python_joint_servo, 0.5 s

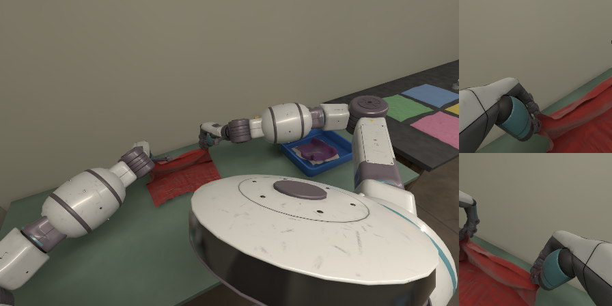R joints 136 59 -102 118 36 -49 88, 819 -172 153, 37 26 -89, 93 -3 37, 0, tips 19 52 153, 26 65 155, 6 61 155. L joints 127 43 -90 110 37 -63 71, 862 73 152, 36 -6 -93, -92 15 -36, 0, tips 22 -50 151, 31 -70 154, 6 -69 153. Torso joints 281. Base. Camera 83 150 773, 64 -40 -65, -57 -82 -5
right.servo_j([2.370, 1.030, -1.786, 2.065, 0.635, -0.857, 1.533])
right.gripper.move(0.000)
right.move_thumb(0.019, 0.052, 0.153)
right.move_index(0.026, 0.065, 0.155)
right.move_middle(0.006, 0.061, 0.155)
left.servo_j([2.222, 0.759, -1.577, 1.920, 0.649, -1.094, 1.245])
left.gripper.move(0.000)
left.move_thumb(0.022, -0.050, 0.151)
left.move_index(0.031, -0.070, 0.154)
left.move_middle(0.006, -0.069, 0.153)
torso.move(0.281)
base.move(0.000, 0.000, 0.000)

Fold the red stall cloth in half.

right.servo_j([2.275, 1.079, -1.765, 2.190, 0.410, -0.913, 1.658])
right.move_thumb(0.025, 0.078, 0.142)
right.move_index(0.029, 0.043, 0.146)
right.move_middle(0.007, 0.053, 0.150)
left.servo_j([2.163, 0.822, -1.593, 2.056, 0.474, -1.117, 1.354])
left.move_thumb(0.024, -0.069, 0.144)
left.move_index(0.029, -0.055, 0.148)
left.move_middle(0.007, -0.064, 0.150)
